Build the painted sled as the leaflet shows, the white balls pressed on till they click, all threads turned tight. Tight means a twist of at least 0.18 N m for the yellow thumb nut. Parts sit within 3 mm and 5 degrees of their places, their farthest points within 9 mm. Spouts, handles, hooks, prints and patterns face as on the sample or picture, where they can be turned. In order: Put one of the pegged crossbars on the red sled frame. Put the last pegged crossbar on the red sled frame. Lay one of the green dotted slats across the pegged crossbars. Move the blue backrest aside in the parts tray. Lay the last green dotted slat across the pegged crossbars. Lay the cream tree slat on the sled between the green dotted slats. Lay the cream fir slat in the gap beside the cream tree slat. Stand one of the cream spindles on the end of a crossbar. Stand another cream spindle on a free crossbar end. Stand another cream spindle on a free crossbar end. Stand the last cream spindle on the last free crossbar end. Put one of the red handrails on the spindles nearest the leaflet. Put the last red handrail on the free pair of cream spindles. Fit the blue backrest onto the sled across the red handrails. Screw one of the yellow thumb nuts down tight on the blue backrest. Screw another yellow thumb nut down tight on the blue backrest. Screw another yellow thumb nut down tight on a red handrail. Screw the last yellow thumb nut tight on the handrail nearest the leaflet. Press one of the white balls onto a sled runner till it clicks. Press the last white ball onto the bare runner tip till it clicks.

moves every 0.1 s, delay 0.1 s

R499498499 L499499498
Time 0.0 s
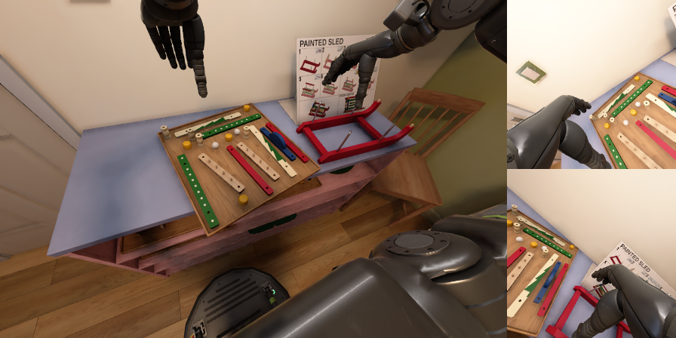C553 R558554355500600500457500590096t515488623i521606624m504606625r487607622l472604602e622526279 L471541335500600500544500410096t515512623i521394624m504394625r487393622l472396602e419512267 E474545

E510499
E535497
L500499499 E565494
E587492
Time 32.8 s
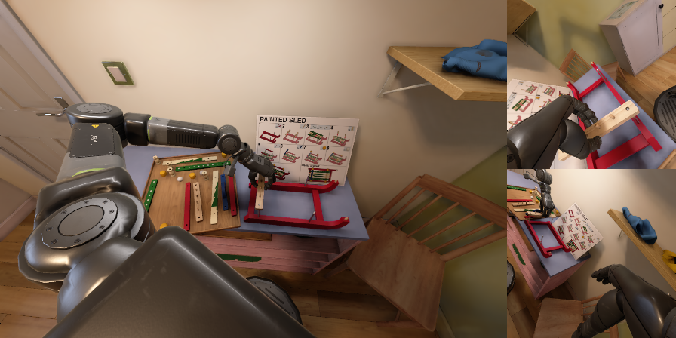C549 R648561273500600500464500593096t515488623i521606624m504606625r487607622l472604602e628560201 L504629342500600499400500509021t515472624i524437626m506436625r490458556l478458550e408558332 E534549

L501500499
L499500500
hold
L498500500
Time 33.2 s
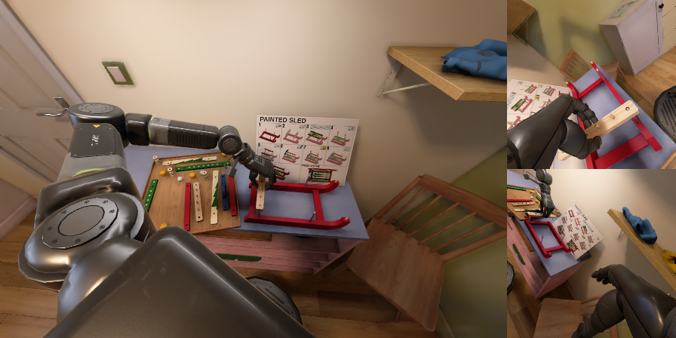C549 R648561273500600500464500593096t515488623i521606624m504606625r487607622l472604602e628560201 L505629342500600499400500509021t515472624i524437626m506436625r490458556l478458550e408559332 E534549

hold
hold
L499500499
hold
hold
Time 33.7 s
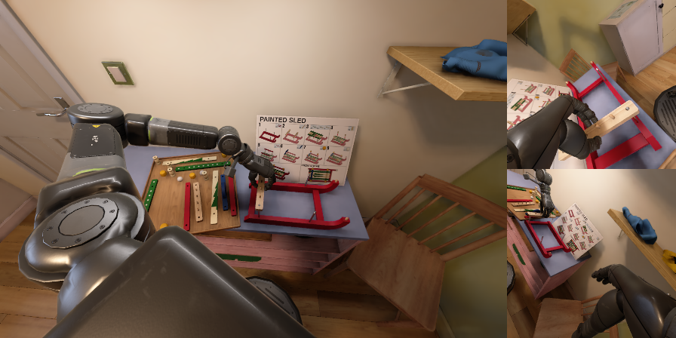C549 R648561273500600500464500593096t515488623i521606624m504606625r487607622l472604602e628560201 L504629342500600499400500509021t515472624i524437626m506436625r490458556l478458550e408559332 E534549

L499499500
L499503500
L499510500
L499519500
L499525500e507505504
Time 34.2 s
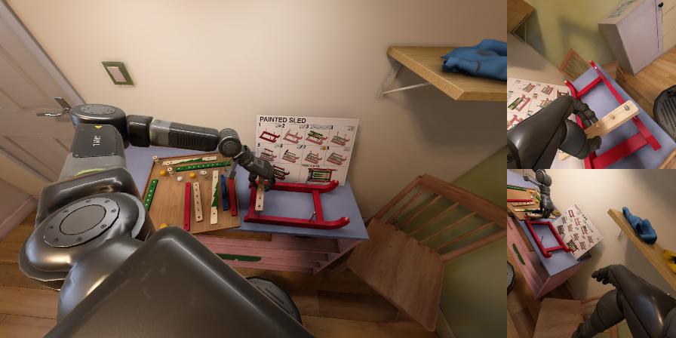C549 R648561273500600500464500593096t515488623i521606624m504606625r487607622l472604602e628560201 L504632342500600499400500509021t515472624i524437626m506436625r490458556l478458550e408559332 E534549

L499528499
L499528500
L499525499
L499519499
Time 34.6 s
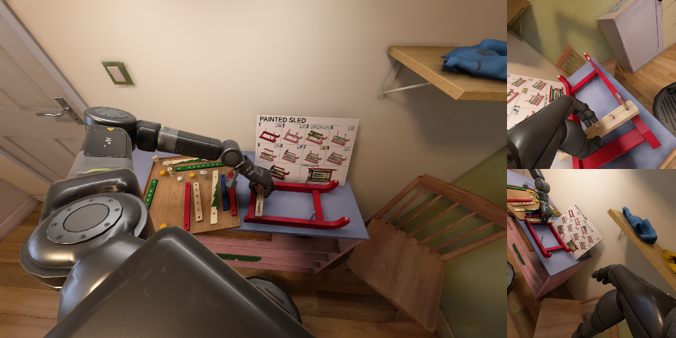C549 R648561273500600500464500593096t515488623i521606624m504606625r487607622l472604602e628560201 L504644342500600499400500509021t515472624i524437626m506436625r490458556l478458550e411562334 E534549

L499512499
hold
hold
hold
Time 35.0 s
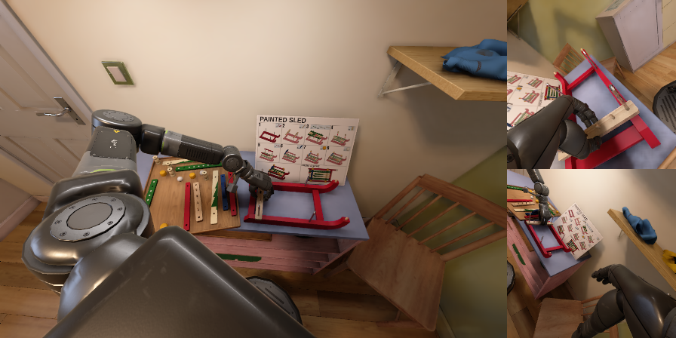C549 R648561273500600500464500593096t515488623i521606624m504606625r487607622l472604602e628560201 L504648342500600499400500509021t515472624i524437626m506436625r490458556l478458550e413564335 E534549

Lt502489498i499507498m500506498r500499500
Lt501496499i500502499m500502499
L500498500t500501500i500499500m500499500r500501500
Li500498500m500498500r500501500
